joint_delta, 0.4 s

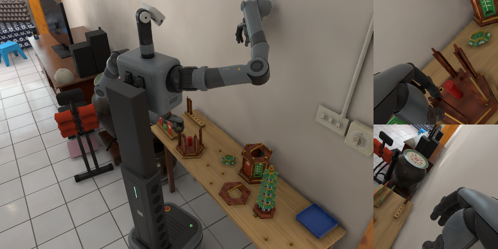R joints 68 83 -29 106 120 -86 -18, 518 -222 751, 1 -1 -100, 40 92 0, 38, tips 17 20 123, 26 74 125, 6 74 124, -13 40 67. L joints -10 46 -64 109 -26 -37 60, 302 87 154, 2 -2 -100, -88 48 -2, 0, tips 16 -35 123, 25 -59 124, 6 -45 63, -14 -43 56. Torso joints 926. Base. Camera -812 -993 1345, 60 54 -59, 65 -76 -4

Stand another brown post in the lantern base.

R504496498495498497500501t500500500i500500500m500499500r500500500 L509507490497501498509499t503478491i498522490m500500500r500500500 T499 B500500500
